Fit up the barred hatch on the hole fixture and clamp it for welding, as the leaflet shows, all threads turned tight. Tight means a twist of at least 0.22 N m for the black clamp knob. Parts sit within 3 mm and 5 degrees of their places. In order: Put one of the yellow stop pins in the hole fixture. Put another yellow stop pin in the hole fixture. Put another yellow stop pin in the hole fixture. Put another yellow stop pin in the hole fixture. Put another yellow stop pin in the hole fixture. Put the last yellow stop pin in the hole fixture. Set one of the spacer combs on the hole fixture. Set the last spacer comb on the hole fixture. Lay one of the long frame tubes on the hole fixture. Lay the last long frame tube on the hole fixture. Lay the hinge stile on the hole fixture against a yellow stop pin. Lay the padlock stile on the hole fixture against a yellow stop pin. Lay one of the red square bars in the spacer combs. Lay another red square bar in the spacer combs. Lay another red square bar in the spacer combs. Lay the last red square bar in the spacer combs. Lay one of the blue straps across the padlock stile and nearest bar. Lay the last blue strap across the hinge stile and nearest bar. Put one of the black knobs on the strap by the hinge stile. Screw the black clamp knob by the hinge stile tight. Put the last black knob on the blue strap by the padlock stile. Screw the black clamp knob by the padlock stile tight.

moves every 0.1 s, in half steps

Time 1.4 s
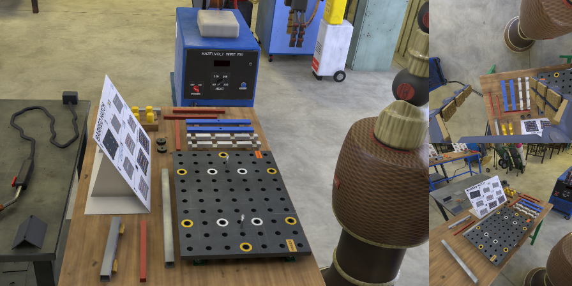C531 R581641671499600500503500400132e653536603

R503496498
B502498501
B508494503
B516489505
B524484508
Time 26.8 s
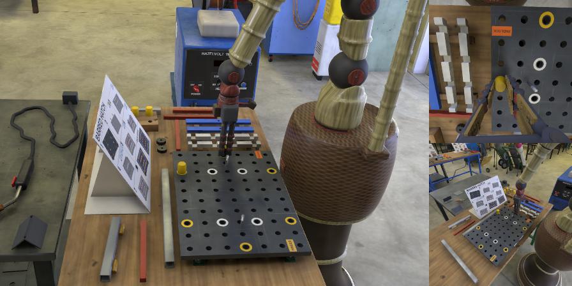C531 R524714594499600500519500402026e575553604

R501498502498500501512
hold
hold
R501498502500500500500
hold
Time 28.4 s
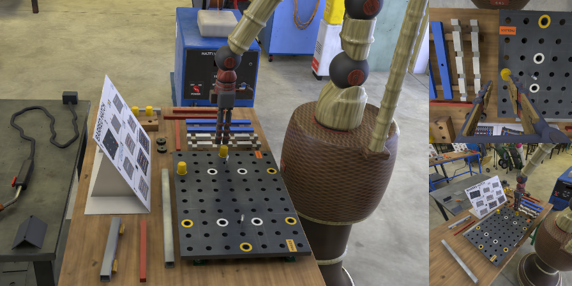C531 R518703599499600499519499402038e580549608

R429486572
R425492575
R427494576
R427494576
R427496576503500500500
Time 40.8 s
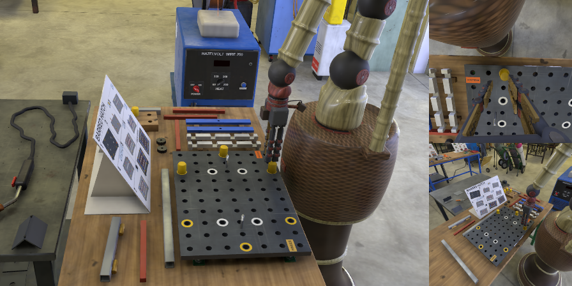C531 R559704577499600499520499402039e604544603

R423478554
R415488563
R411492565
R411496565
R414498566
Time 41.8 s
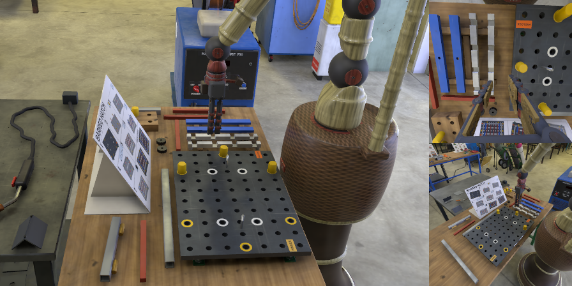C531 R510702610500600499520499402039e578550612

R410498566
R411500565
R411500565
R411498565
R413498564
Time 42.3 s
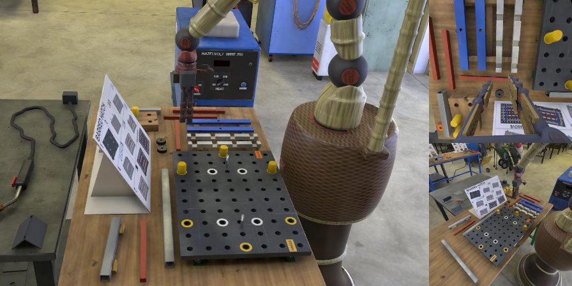C531 R486702628500600499520499402039e562558620

R413498564
R413498564503500500500
R413498564
R413498561
R413498561
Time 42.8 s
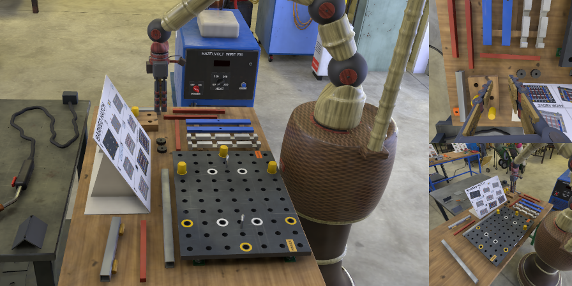C531 R461702645501600500520499402039e547570629

R417500559
R422504555
R425506553
R435512546
R449520536
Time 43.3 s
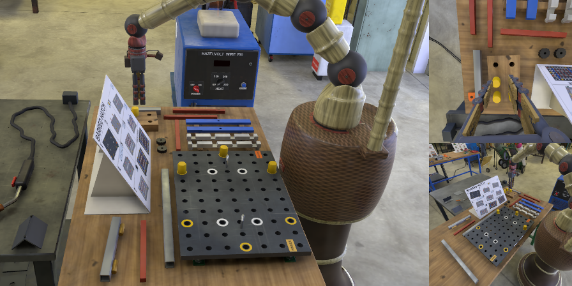C531 R440705660501600500520499402039e533586637

R469520522
R489512508
R499502498
hold
R503498498
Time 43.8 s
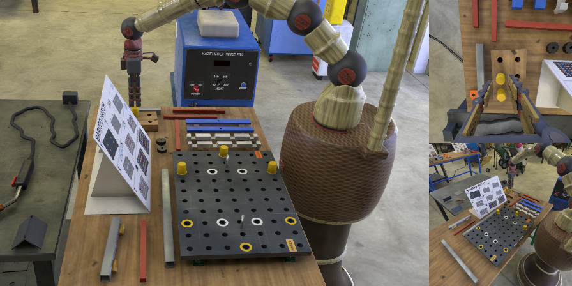C531 R437708662500600500520500402039e530592639

hold
hold
hold
hold
R505494494
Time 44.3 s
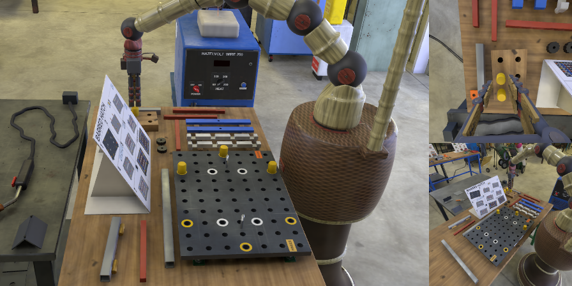C531 R437708662500600500520500402039e530592639

hold
hold
hold
R503500498
R503504498
R504518495
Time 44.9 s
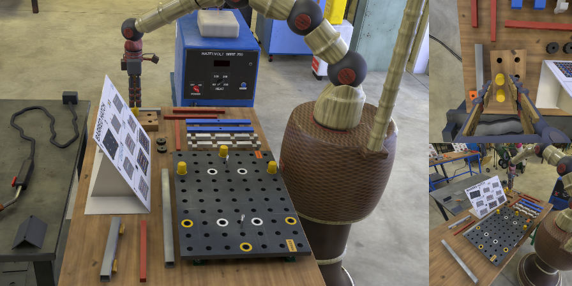C531 R437709661500600500520500402039e530592638

R504530495
R505536497
R502532499
R502520499
R504510499
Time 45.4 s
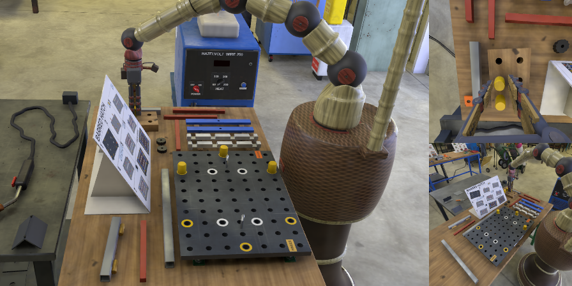C531 R437718661500600500520500402039e528597639

hold
hold
hold
R503496498500500500462
hold
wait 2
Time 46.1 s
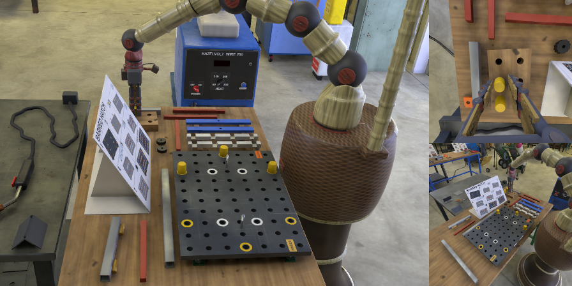C531 R438718661500600500520500402038e528597639

hold
hold
hold
hold
hold
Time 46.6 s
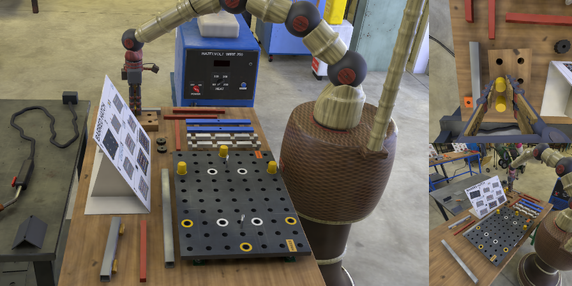C531 R438718661500600500520500402027e528597639

hold
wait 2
R502492496
R502484496
R502462496
R505440494
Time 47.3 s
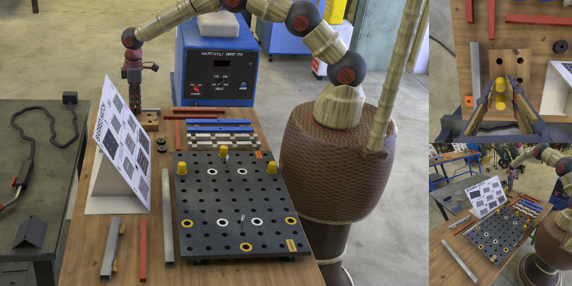C531 R437715661500600500520500402026e528595638

R512424475
R520422452
R528434429
R535456411
R537474403
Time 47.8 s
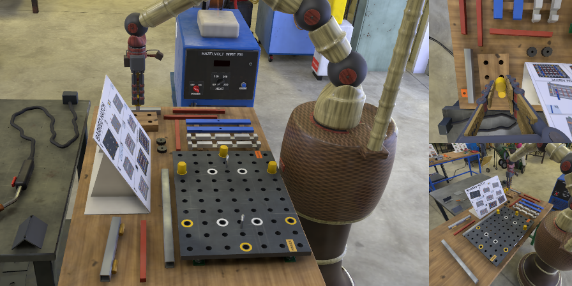C531 R443699646500600500520501402026e536580630

R538484402
R540490401
R540494401
R540496401
R538494402
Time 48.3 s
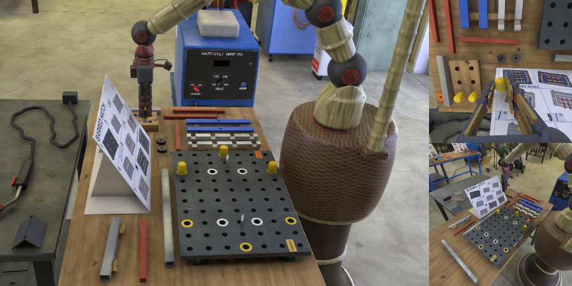C531 R453697619500600501520501402026e543571617

R540496401
R540496401
R538496402
R538496402
R538496402
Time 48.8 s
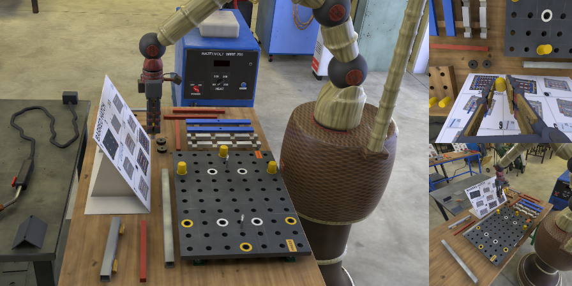C531 R464698592500600501520501402026e549566604

R540494403
R540494403
R540496403
R538496405
R538496405
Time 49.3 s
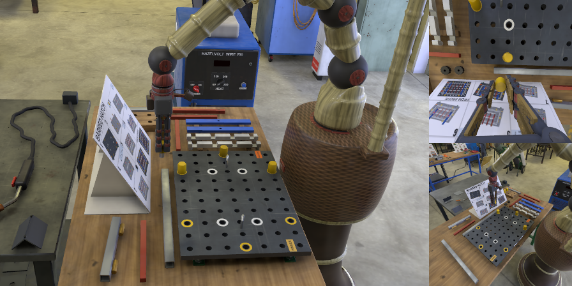C531 R474697564500600501520501402026e555564591

R538496405
R540494403
R538494402
R538496405
R538496405
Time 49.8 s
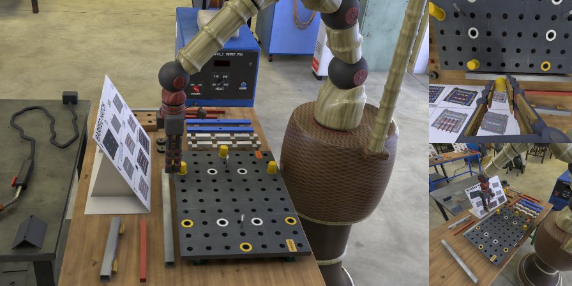C531 R485697537500600500520500402026e559565579

R537496407
R536498409
R535502411
R533506415
R532512424
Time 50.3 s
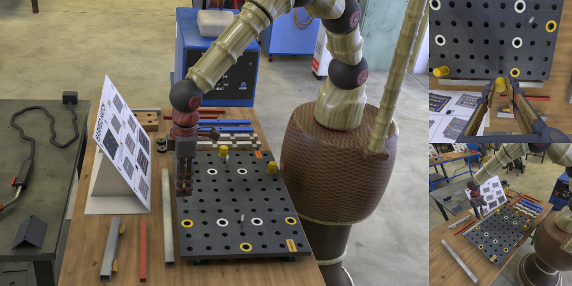C531 R495699511500600500520500402026e562569566

R524520441
R518526460
R510520483
R505508497
R502498503
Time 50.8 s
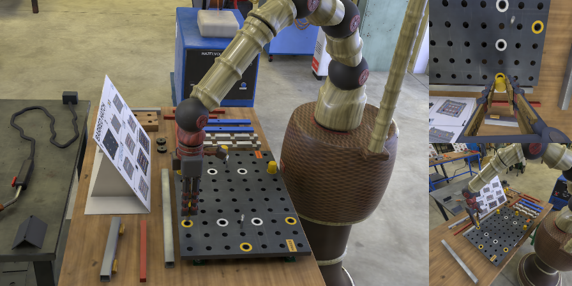C531 R498705501501600500520500402026e562574560

R502496503
R501496502501500502500
hold
hold
hold
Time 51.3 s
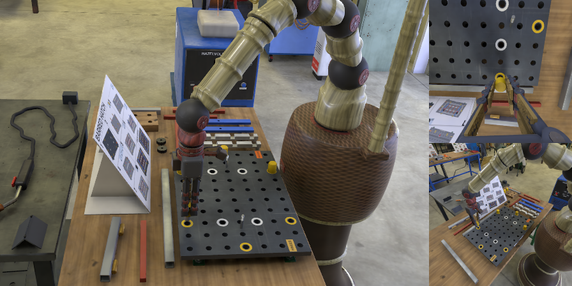C531 R498705501500600500520500402026e562574560

hold
R502494506
R501494509
hold
hold
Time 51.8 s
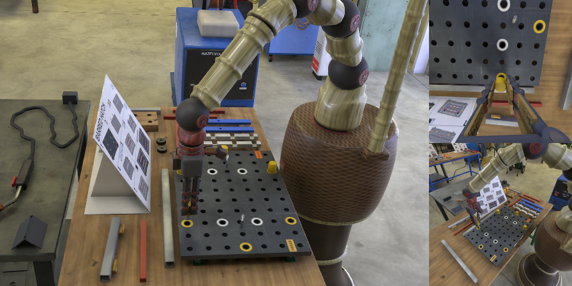C531 R498705502500600500520500402026e562573560

hold
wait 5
R502498503
R503502500
R503508500498500501500
R503514500
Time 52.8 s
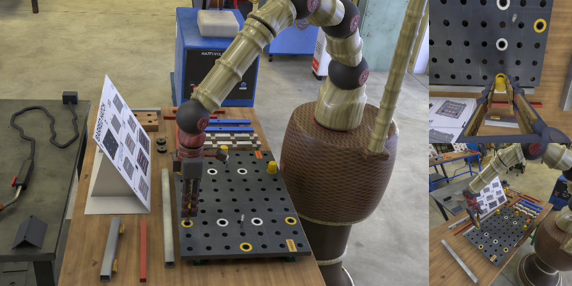C531 R498707502500600500520500402026e562574560

R502520503
R501522502
R502522503
R502520503
R502510503
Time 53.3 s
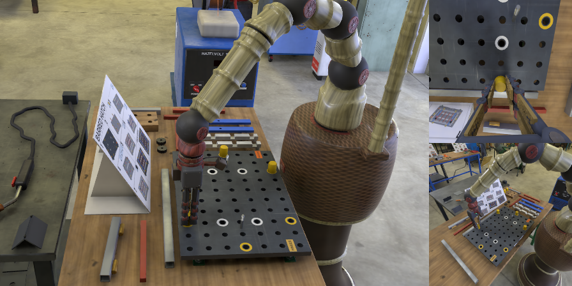C531 R499714502500600499520500402026e560578558

R502502503
hold
Re487500492
hold
hold
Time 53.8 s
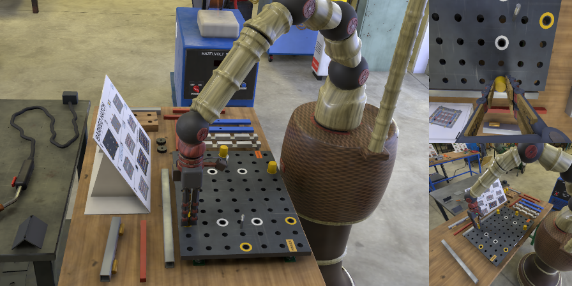C531 R499714502500600499520499402026e560577558

R502498503500502500512
hold
R502498503500500500500
hold
hold
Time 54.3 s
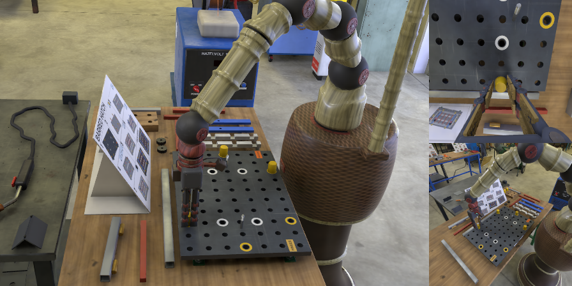C531 R499715502500600499519499402037e559578558

hold
R501494502
R501490502
R501484502
R502468503
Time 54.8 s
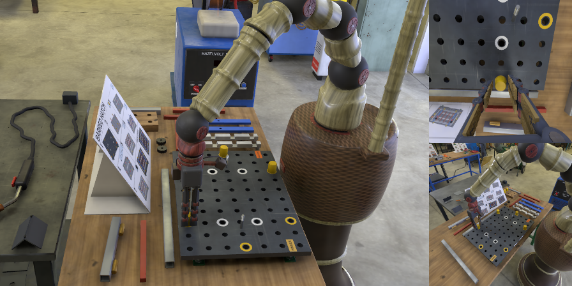C531 R498713502500600499519499402039e560577558

R501452509
R496450532500504500500
R489458561500510500500
R485470589500514500500
R479480603500516500500
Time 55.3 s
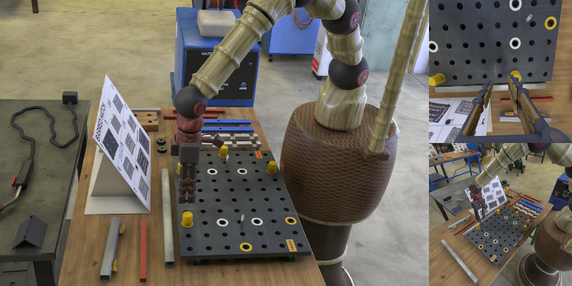C531 R495703517499600499512499401039e562568567

R477490609500516500500
R480494610502516499500
R480496610502516499500
R480496610502516499500
R480496610503516500500
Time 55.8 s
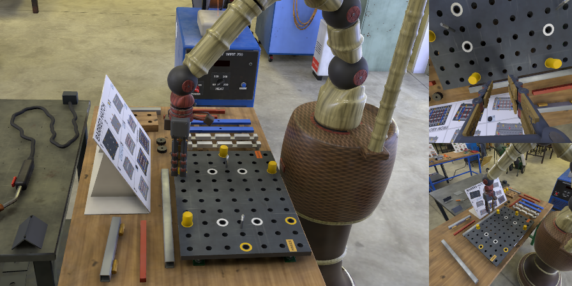C531 R489702546500600499496499400039e560563582

R481498612503516500500
R480496610501516502500
R480496610500516500500
R478496611502516499500
R480498610503516500500
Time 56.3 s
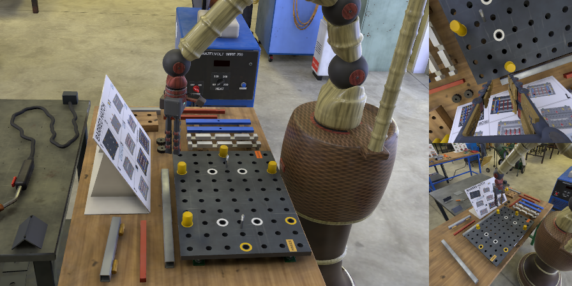C531 R482702576500600498481499402039e558561596

R480498610503516500500
R480496610503516500500
R480496610503516500500
R480498610502518499500
R478498611502518499500
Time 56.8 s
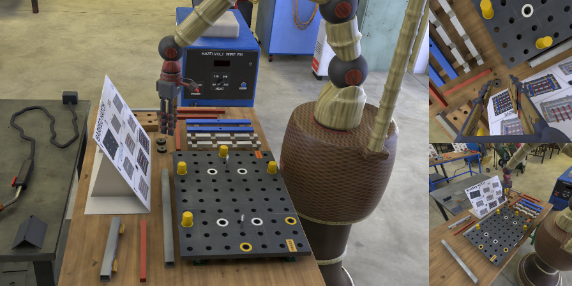C531 R476702606501600499465499406039e555562610

R477496609503516500500
R479496608503516500500
R476496608501516502500
R466496605501516502500
R454498598503516500500
